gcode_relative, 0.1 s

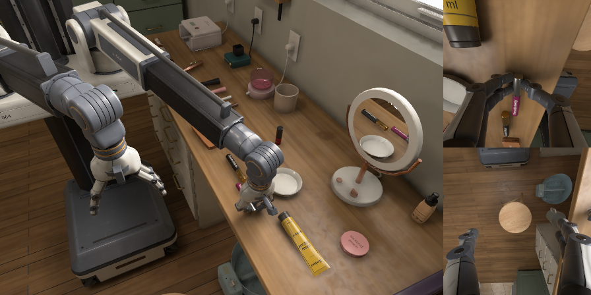R 615 106 958, 0 0 -100, 0 100 0, 126, tips 0 -75 146, 12 74 147, -12 74 147. L 642 414 779, -19 5 -98, -1 -100 -4, 11, tips 0 15 145, 12 -13 147, -12 -13 146. Camera 1086 130 1510, -66 29 -69, 41 91 -2

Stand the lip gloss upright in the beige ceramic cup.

T2 G91 G1 X-1.4 Y0.8 Z7.8 A-0.2 B-1.6 C0.0 S0.0
